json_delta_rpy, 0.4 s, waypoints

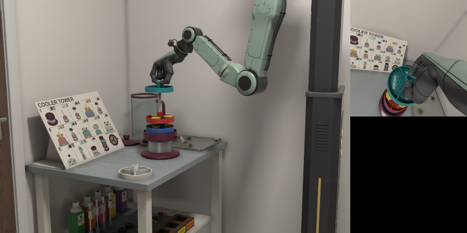R 586 -121 313, 15 22 -96, 87 -49 3, 8, tips 22 36 129, 24 73 130, 8 53 76, -14 51 67. Camera -238 1842 548, 35 -92 -17, -93 -36 -1

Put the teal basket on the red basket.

{"arm": {"position": {"x": 0.0, "y": -0.1, "z": -9.2}, "rotation": {"roll": 0.0, "pitch": -0.1, "yaw": 0.0}, "grip": 0.00, "thumb": {"thumb_x": 1.0, "thumb_y": 4.8, "thumb_z": -2.2}, "index": {"index_x": 0.8, "index_y": -4.7, "index_z": -2.0}, "middle": {"middle_x": 0.0, "middle_y": 0.0, "middle_z": -0.1}, "ring": {"ring_x": 0.0, "ring_y": -0.8, "ring_z": 0.5}}}
